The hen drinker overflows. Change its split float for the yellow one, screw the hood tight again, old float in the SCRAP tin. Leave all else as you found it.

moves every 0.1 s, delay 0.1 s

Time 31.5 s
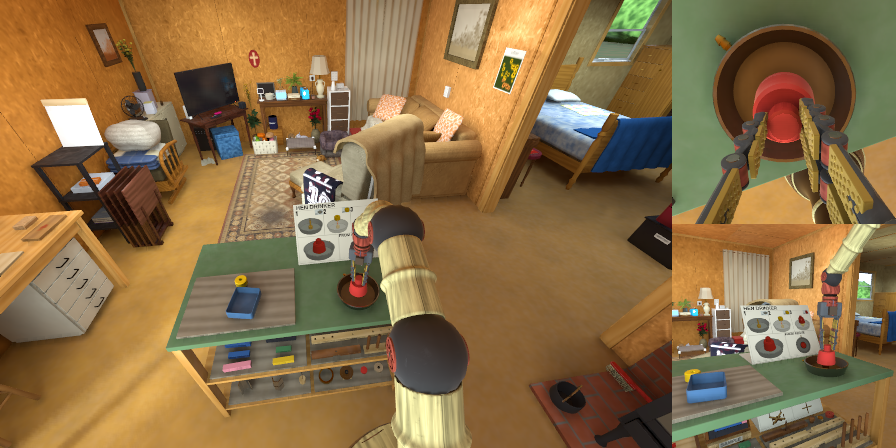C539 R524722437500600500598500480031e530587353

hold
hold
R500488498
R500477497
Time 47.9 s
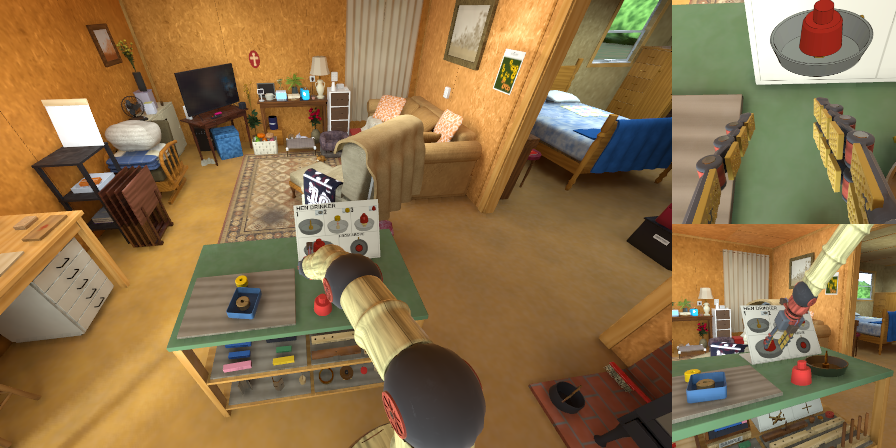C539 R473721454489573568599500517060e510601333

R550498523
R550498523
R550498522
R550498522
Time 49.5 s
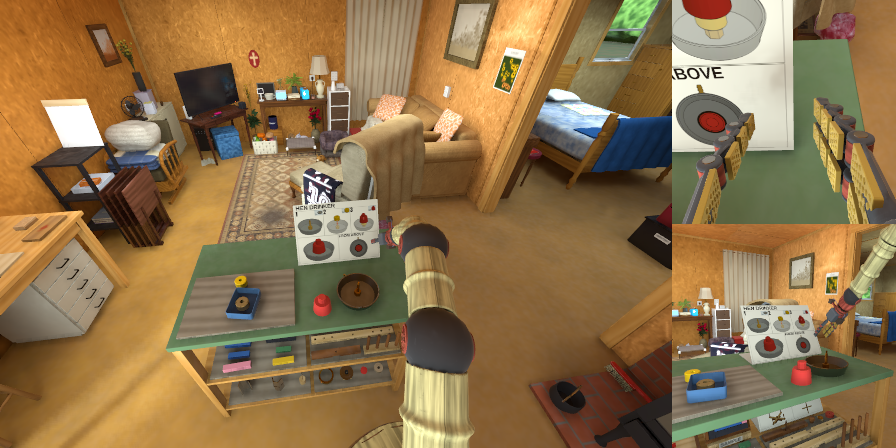C539 R556721494489573568599500516060e551608363

R456498491
R448499484
R446500481
R447500481
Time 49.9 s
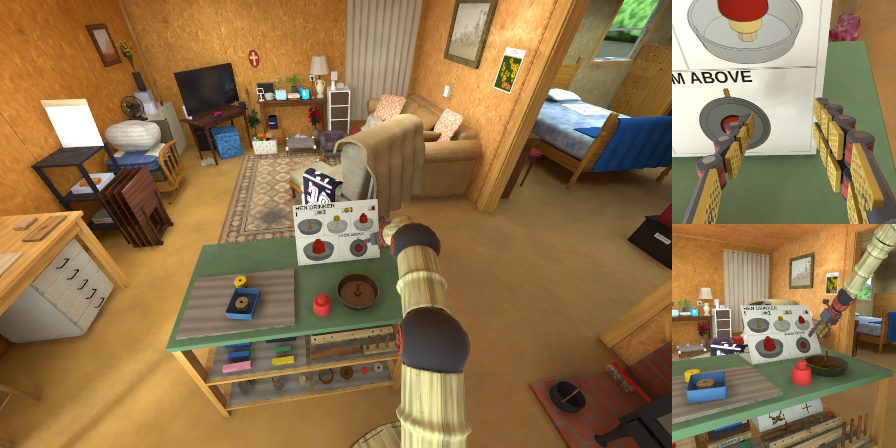C539 R543722493489572568599500516060e543606362

R448500481
R448500481
R447500481
R447500481
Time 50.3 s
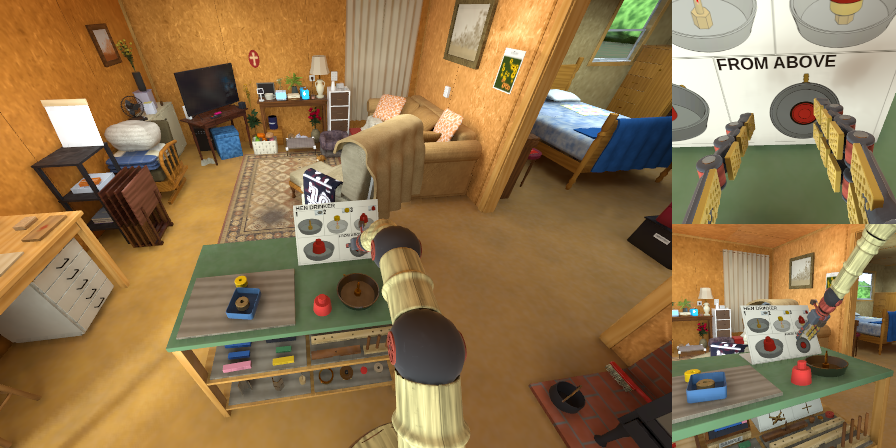C539 R523722487490572568599500516060e532605357

R447500481
R451500482
R469500487
hold
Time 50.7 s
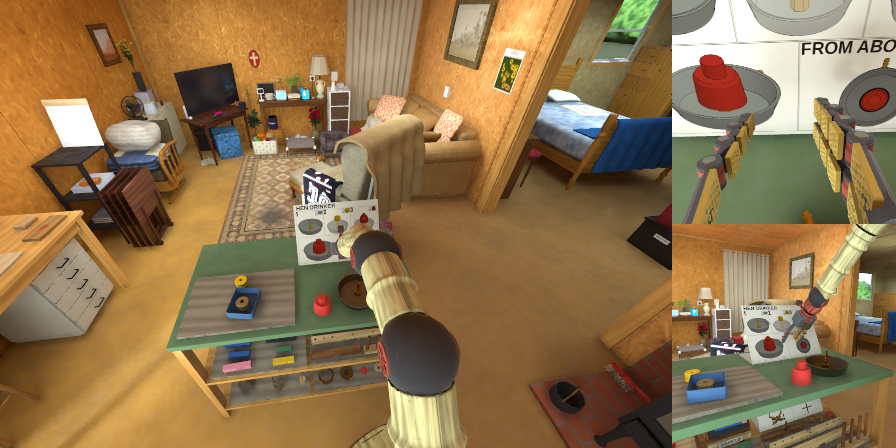C539 R501723480489572568599500516060e520604352

hold
hold
hold
hold
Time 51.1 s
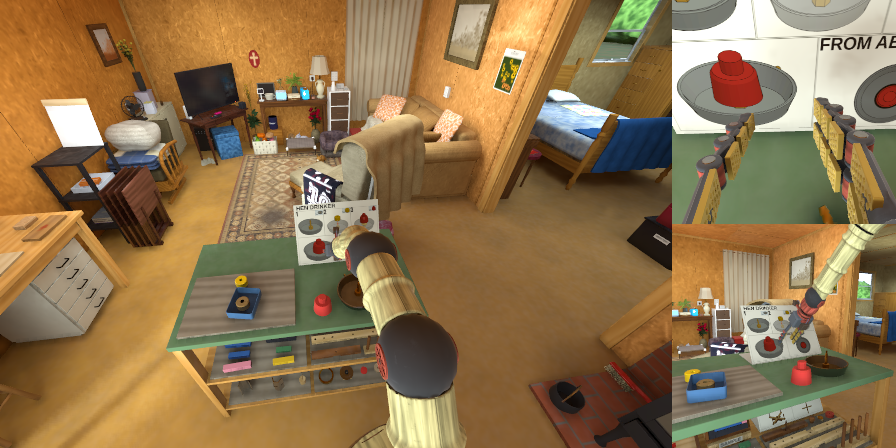C539 R496723479489572568599500516060e519604352

R499498497
hold
R499498497
hold
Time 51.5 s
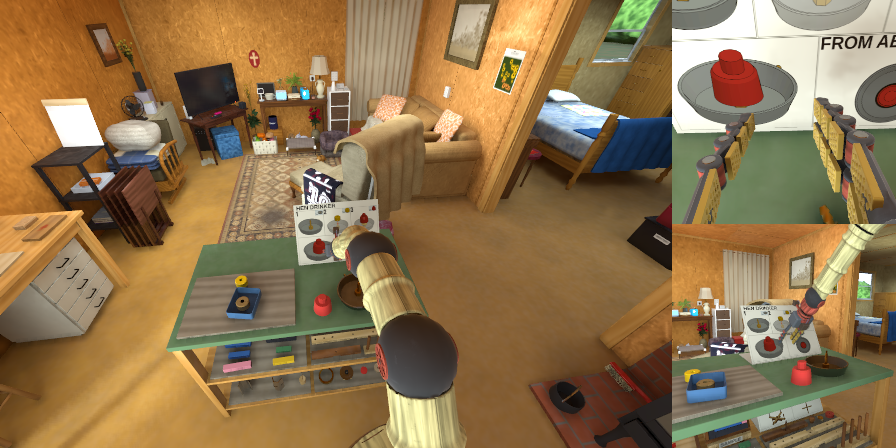C539 R496723478489572568599500516060e519604352

hold
R479499491
R457499484
R445499480
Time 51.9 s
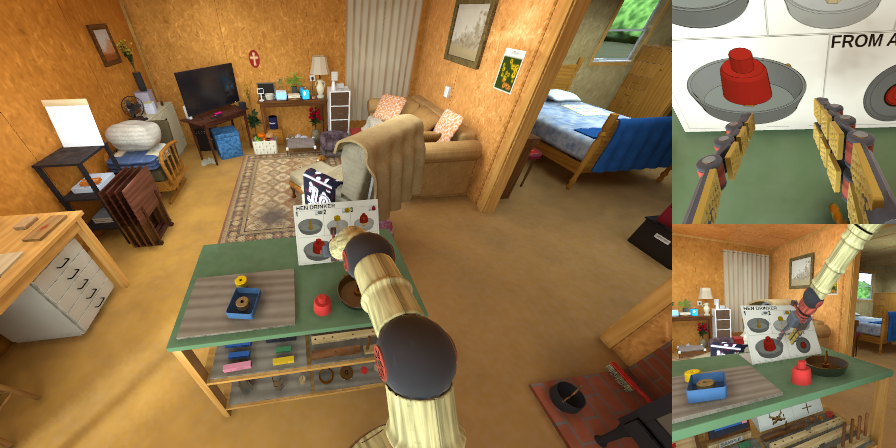C539 R493723477489572568599500516060e517604351

R446500480
R448501481
R449501482
R449499483
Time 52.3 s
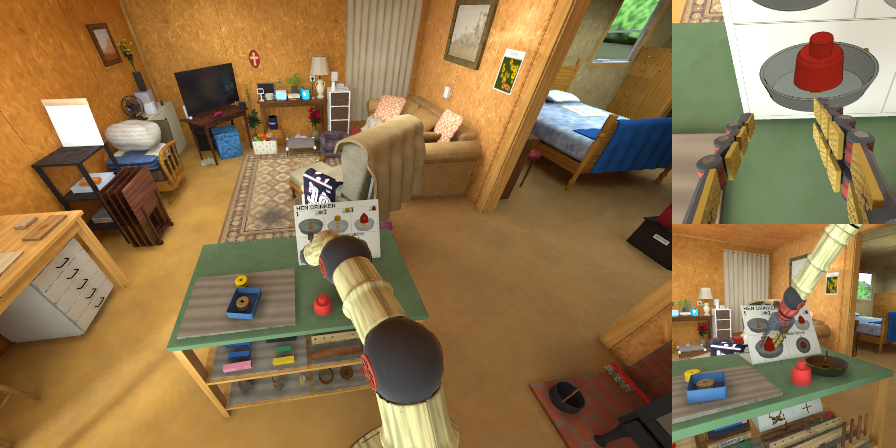C539 R468724470490572568599500516060e506603348

R449500482
R449501481
R448500482
R449500482
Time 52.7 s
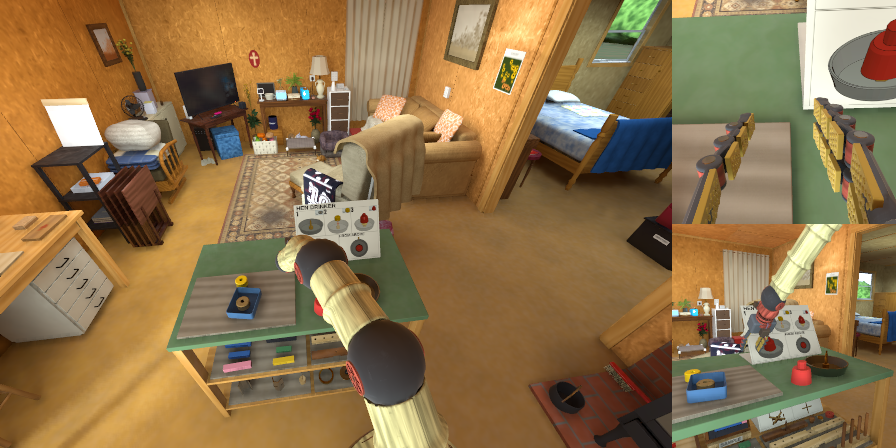C539 R446725463490572568599500515060e493604346

R449499482
R450500482
R450499483501500501500
R450500483
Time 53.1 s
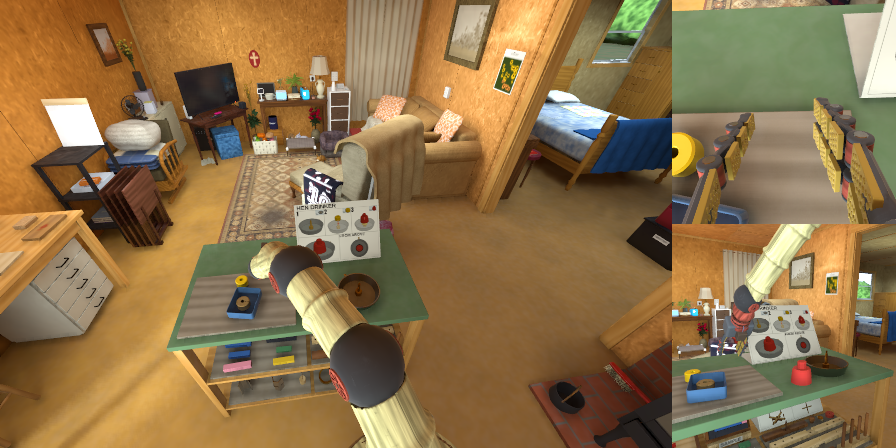C539 R424725456490572568599500515060e480606343

R449499483
R452500483
R457499485
R466499487
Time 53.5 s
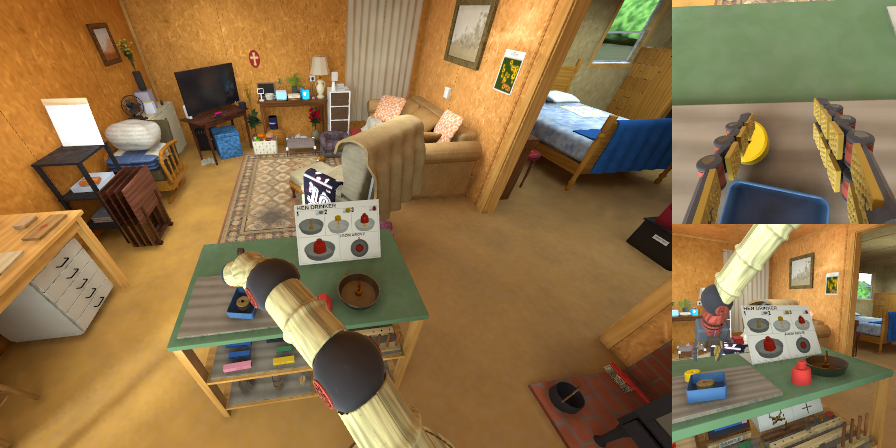C539 R405726450490572569599500515060e469611339

R474498490
R486498494
hold
hold
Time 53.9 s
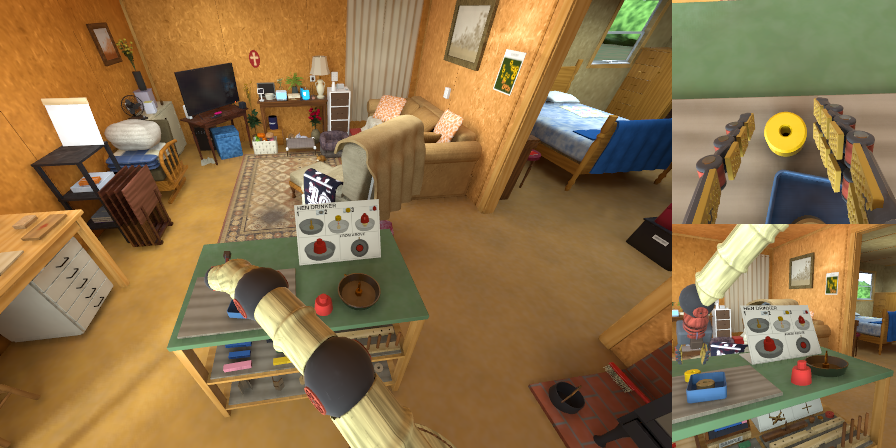C539 R393726446490572569599500515060e463616337

R503498499500500500500
hold
hold
hold
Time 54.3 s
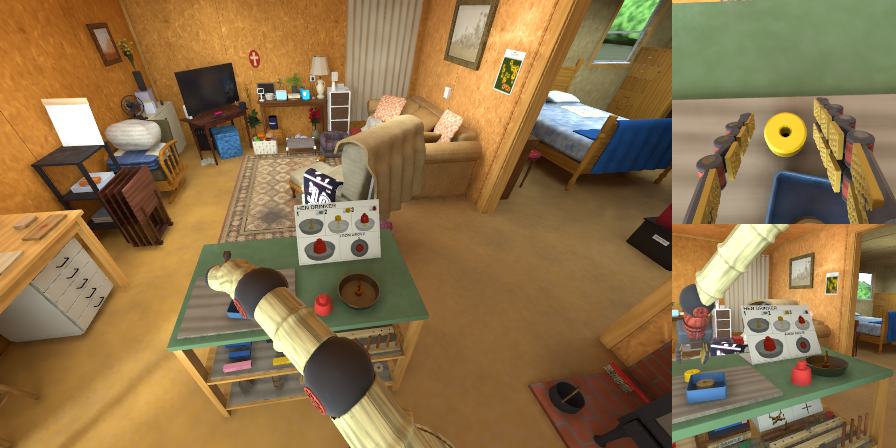C539 R393726446489572569599500515060e462616337

hold
R503497500
hold
R503497500
hold
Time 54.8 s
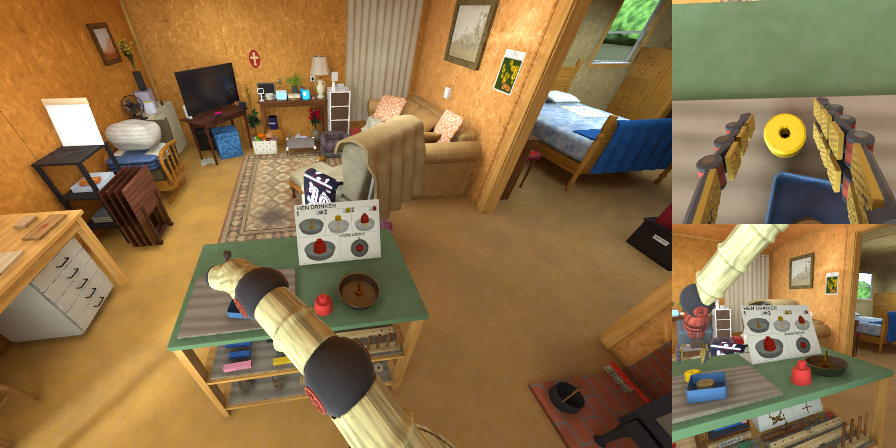C539 R393726446489572569599500515060e463616337

hold
hold
R502506500500500500508
R502515501
R502525502500499500500
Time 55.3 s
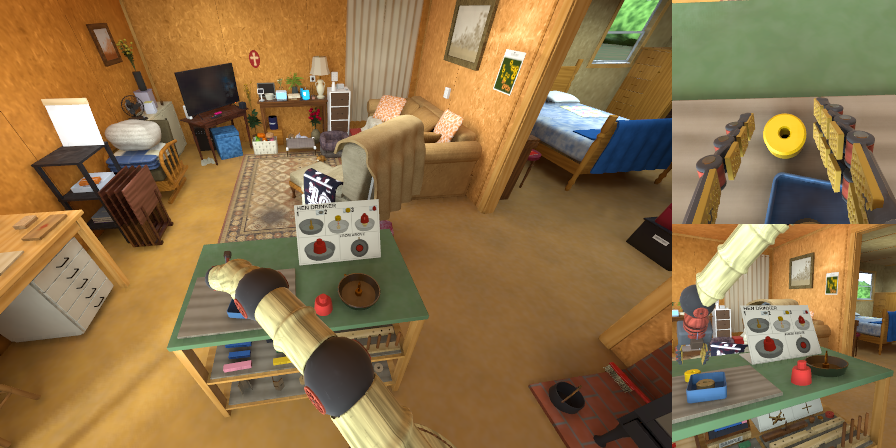C539 R393728447490572569599500515060e462616337

R500526503
R501522502
R501515501
R502506500
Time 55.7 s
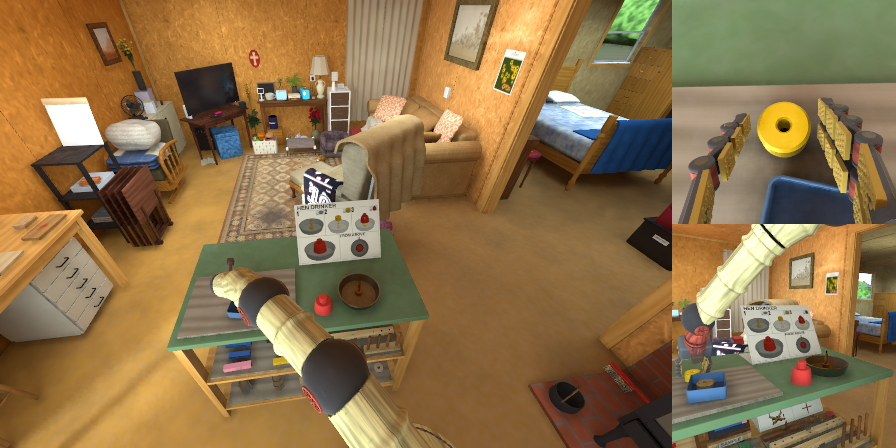C539 R393739448489572568599500516068e462626339

hold
hold
hold
R502499498500500500460
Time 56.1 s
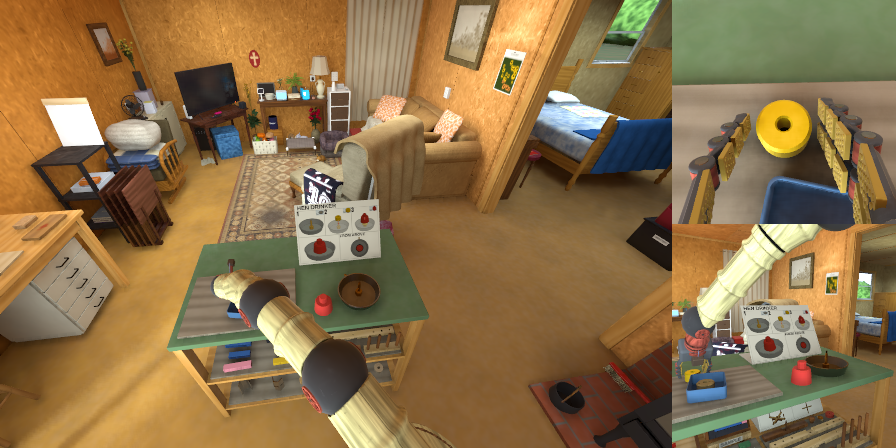C539 R393740448489572569599500516068e461628339

R502498498500500500460
R502498499500500500460
hold
hold
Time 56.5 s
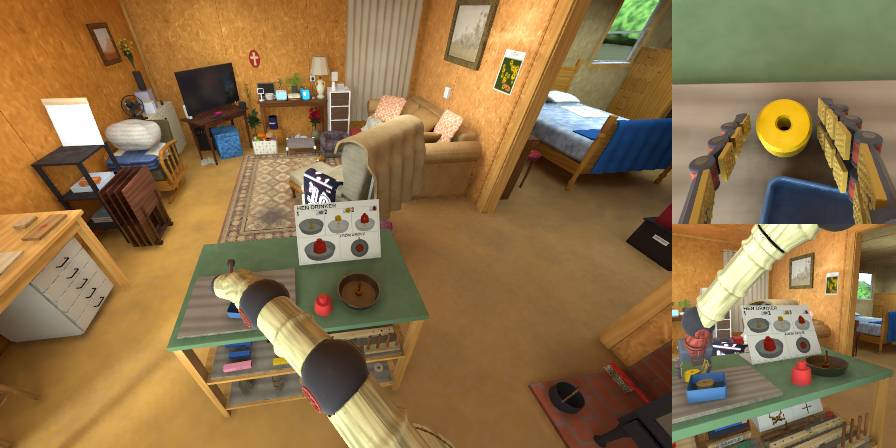C539 R393740448489572568599500516068e461628339

R502497498501500501460
R502497498501500500460
R502498498500500500490
R502498499500500500490
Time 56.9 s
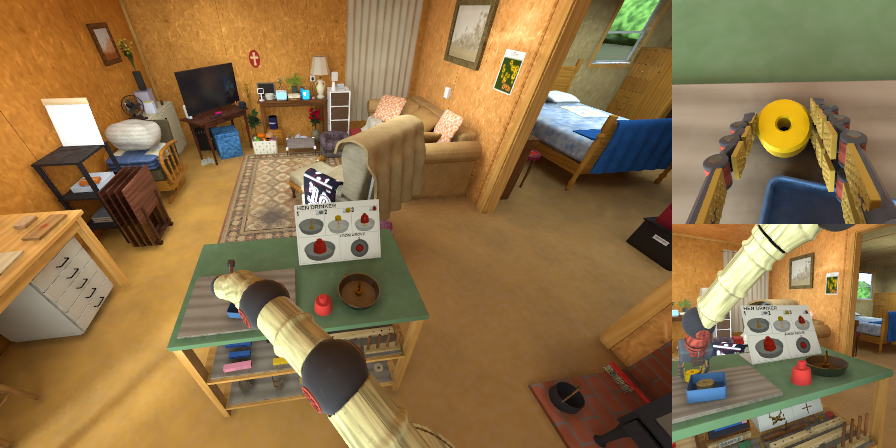C539 R393740448489572569599500516053e461628339

R503498499500500500490
R503496499
R502487498
R502476498
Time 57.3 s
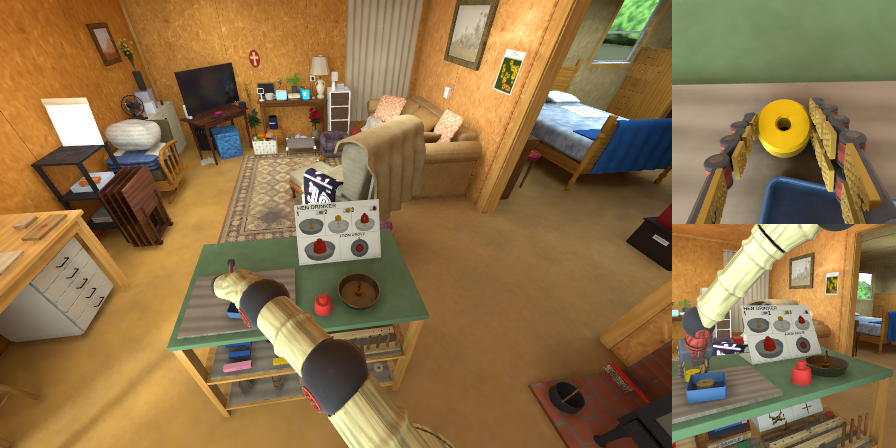C539 R393740448489572569599499516052e462628339

R504462498
R508454498
R520453498500502500500
R533459497499505500500
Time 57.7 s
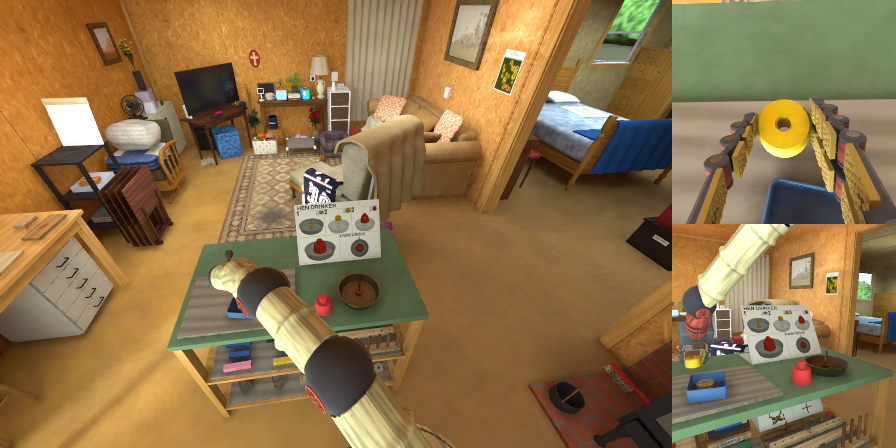C539 R394727448489572569599500516052e464616338

R545474496499507500500
R552487495500507500500
R556497494500508499500
R556499494500508499500
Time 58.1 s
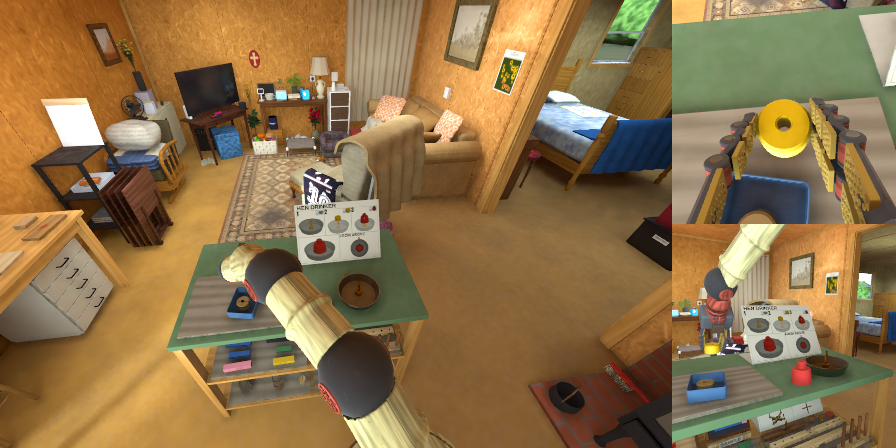C539 R413716446494572570600501508052e471601336

R556499494500508500500
R556500494500508500500
R556499494500508499500
R556500494500508499500
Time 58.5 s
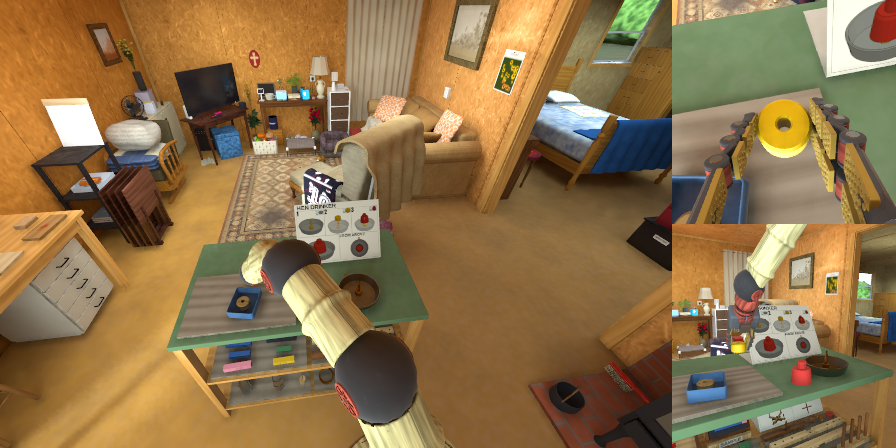C539 R435716444502572570600501497052e480594335

R556500495500508500500
R556500495500508500500
R556499494500508499500
R555500494499508499500
